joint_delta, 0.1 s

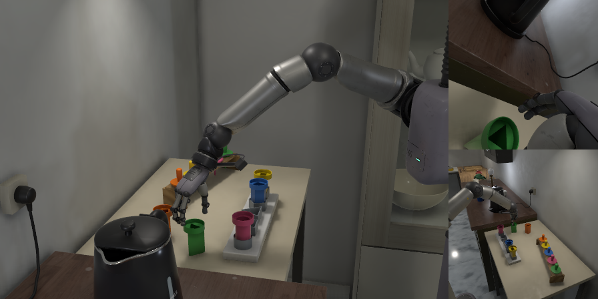R joints 120 -11 -8 71 68 -32 -84, 633 -54 104, 0 0 -100, 78 62 0, 62, tips 13 2 105, 20 76 105, 6 76 105, -8 34 55. Torso joints 825. Base. Camera 651 1008 658, -8 -94 -34, -100 10 -2

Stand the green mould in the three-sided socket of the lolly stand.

R479501500492517508480498t500502500i500498500m500498500r500500500 B500500500
